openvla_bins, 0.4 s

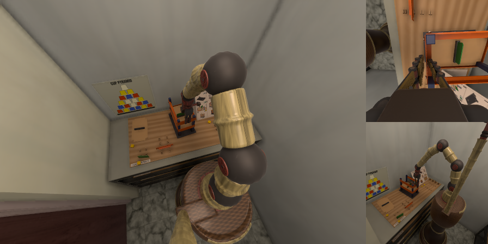R 30 -15 955, 0 53 85, -34 -80 50, 19. Base. Camera 1054, 0 -53 -85

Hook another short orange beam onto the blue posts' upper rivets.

128 126 124 128 128 128 37 128 128 128
